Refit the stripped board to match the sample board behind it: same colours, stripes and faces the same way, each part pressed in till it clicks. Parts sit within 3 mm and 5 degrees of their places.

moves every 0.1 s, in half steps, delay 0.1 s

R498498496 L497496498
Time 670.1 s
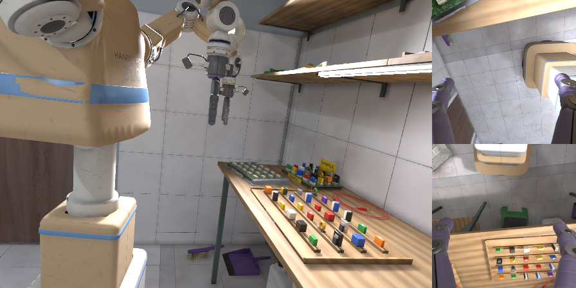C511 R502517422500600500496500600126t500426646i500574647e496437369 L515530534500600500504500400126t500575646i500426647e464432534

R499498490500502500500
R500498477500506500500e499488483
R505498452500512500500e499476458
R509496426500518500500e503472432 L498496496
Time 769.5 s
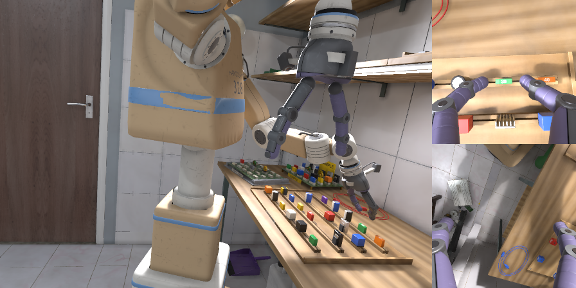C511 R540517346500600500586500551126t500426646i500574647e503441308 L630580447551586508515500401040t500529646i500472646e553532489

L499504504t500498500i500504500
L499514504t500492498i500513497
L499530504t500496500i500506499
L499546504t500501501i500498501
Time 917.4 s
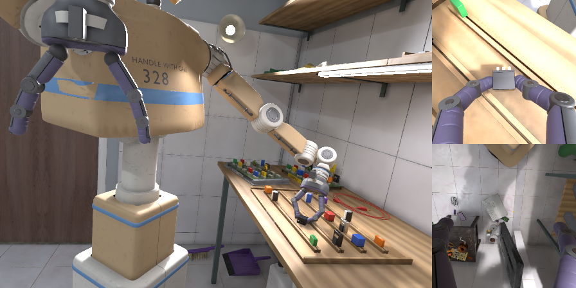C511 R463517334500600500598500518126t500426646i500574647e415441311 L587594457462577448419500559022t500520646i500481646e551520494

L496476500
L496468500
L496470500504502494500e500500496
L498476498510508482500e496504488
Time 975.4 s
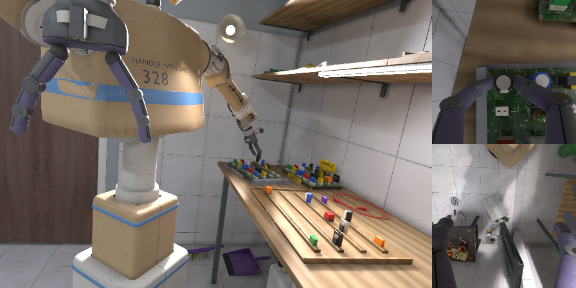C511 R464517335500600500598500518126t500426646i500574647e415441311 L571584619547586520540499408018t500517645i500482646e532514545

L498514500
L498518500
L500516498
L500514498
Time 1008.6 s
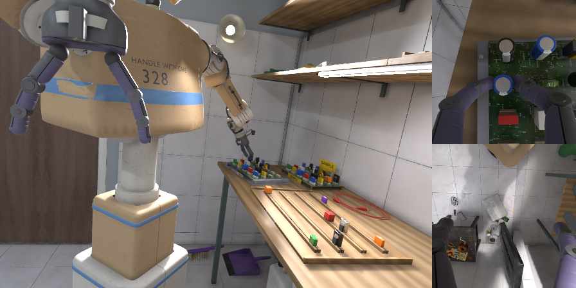C511 R464517334500600500598500518126t500426646i500574647e415441311 L560587616549585521540500408018t500517646i500482646e531521540

L496494498t500487495i500519493
Lt500490497i500514496
hold
hold
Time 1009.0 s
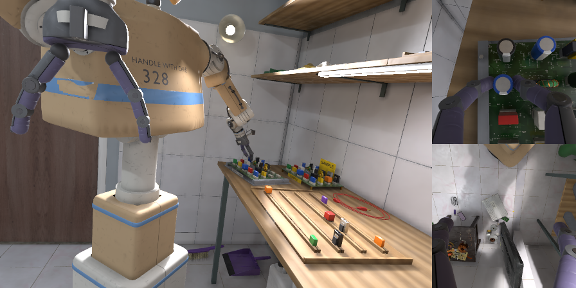C511 R464517335500600500598500518126t500426646i500574647e415441311 L560587616549585521540500408019t500517646i500482646e531520540

Li500515495
hold
L498496498
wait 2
Lt500492497i500512496
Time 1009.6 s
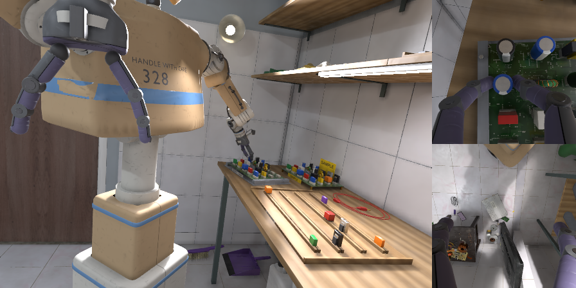C511 R464517335500600500598500518126t500426646i500574647e415441311 L560587616549585521540500408019t500517646i500481646e531520540

Lt500497499i500504499
Lt500501500i500499500
Lt500503500i500497500
Lt500505500i500495500
Lt500507500i500495500
Lt500505500
Li500499500
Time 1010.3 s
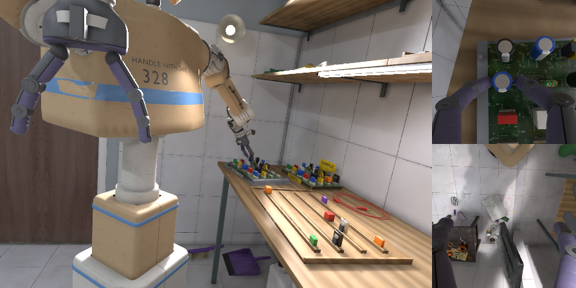C511 R464517335500600500598500518126t500426646i500574647e415441311 L560587616549585521540500408029t500522646i500477647e531520540

Li500501500
L498490500
L498480500
L496470498498500502500
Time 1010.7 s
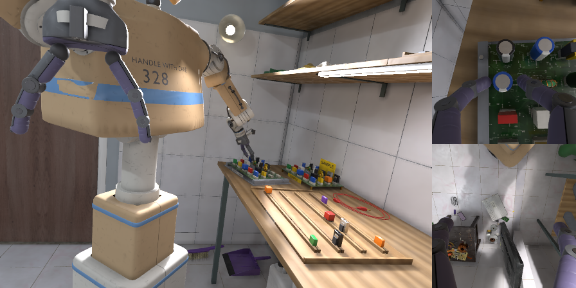C511 R464517335500600500598500518126t500426646i500574647e415441311 L560586616549585521540500408033t500525646i500476647e531520540

L496464498
L494470498500500502500
L492480498
L494490498
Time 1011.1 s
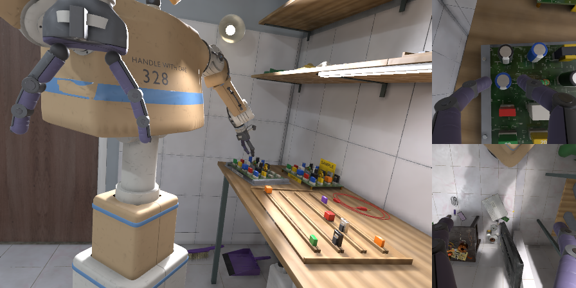C511 R464517335500600500598500518126t500426646i500574647e415441311 L559580615547586521540500408032t500525646i500476647e532521539

hold
hold
Lt500494500i500505500
hold
Lt500494500i500505500
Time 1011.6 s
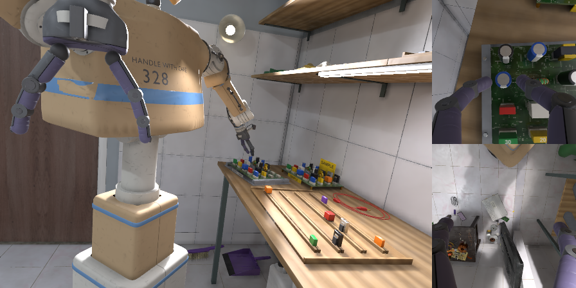C511 R464517335500600500598500518126t500426646i500574647e415441311 L559579615547586521540500408028t500522646i500478647e532521539

Lt500494500i500505500
Lt500494500i500505500
Lt500494500i500505500
Lt500494500i500505500
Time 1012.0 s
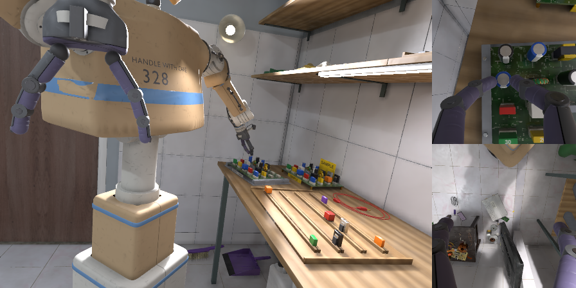C511 R464517335500600500598500518126t500426646i500574647e415441311 L559579615547586521540500408014t500515646i500484647e532521539

Lt500494500i500505500
Lt500494500i500505500
Lt500494500i500505500
Li500505500
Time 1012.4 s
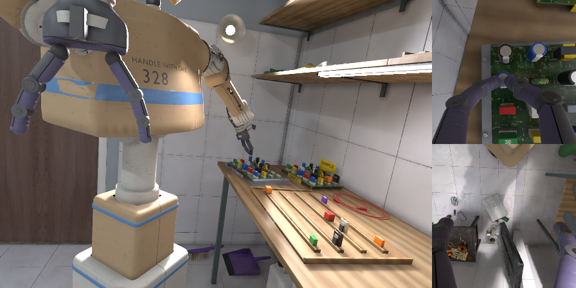C511 R464517335500600500598500518126t500426646i500574647e415441311 L559579615547586521540500408002t500508646i500489647e532521539

L498504500i500505500
L498512500t500497498i500504498
L500512500t500489494i500516492
L500510500t500494497i500508496
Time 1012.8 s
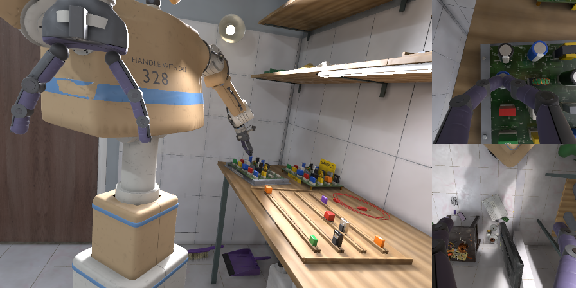C511 R464517334500600500598500518126t500426646i500574647e415441311 L559581615547585521540500408000t500505646i500492647e532521539

L502514502t500488494i500519491
L504518504t500481489i500530482
L504522504t500477485i500535476
L502520502t500477486
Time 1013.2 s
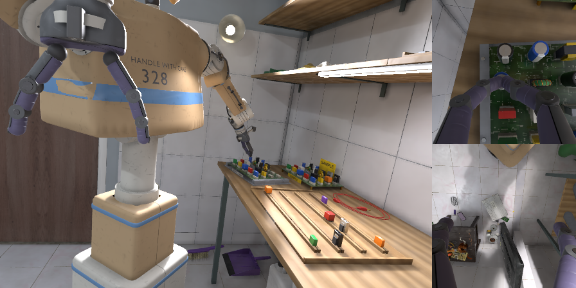C511 R463517334500600500598500518126t500426646i500574647e415441311 L560582616548585521540500408000t500503645i500493646e532520540

L500522502
L500520502
L498512502
L498504502
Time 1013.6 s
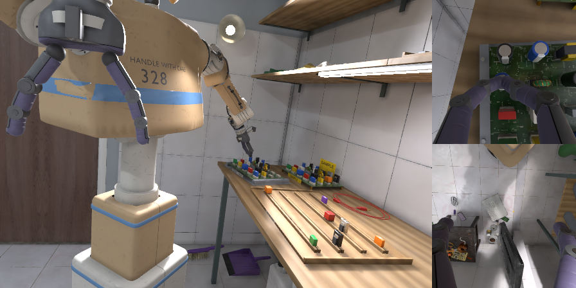C511 R463517334500600500598500518126t500426646i500574647e416441311 L560582615548585521540500408000t500503644i500493646e531520540

L498502502
Li500534477
hold
hold
L498488500
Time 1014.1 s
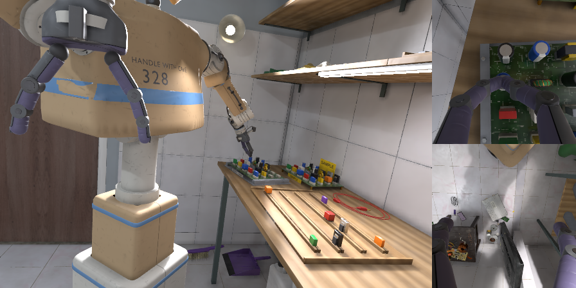C511 R463517334500600500598500518126t500426646i500574647e415441311 L560582616548585521540500408000t500503645i500493646e532520540

L500476496i500534478
L504464484t500488492i500522486
L509462462498502500500t500509499i500498497
L517470434t500524501i500481500
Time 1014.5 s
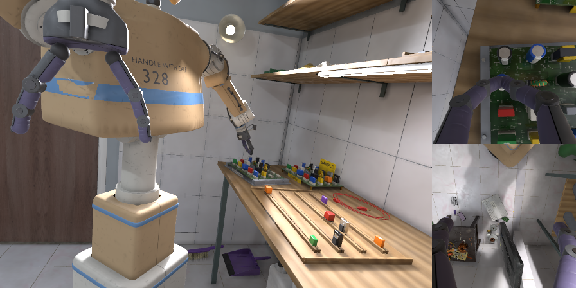C511 R464517335500600500598500518126t500426646i500574647e416441311 L560579614547586521540501408000t500503645i500493646e532521538

L524484412500504500500t500523502i500478502
L532492395500506500500t500518502
L534496393498506498500i500490501
L534496391498506498500
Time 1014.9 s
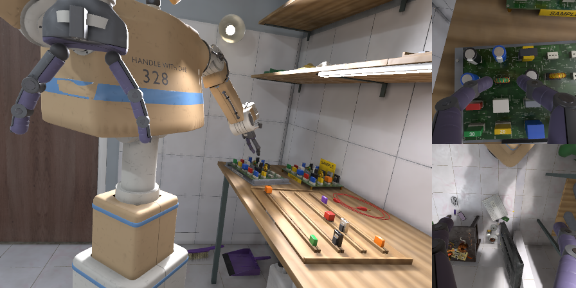C511 R464517334500600500598500518126t500426646i500574647e416441311 L565575598547586520538501408035t500527646i500475647e532531524

L532496393498506498500
L530496393498506498500
L530496391498506500500
L532498393498506500500
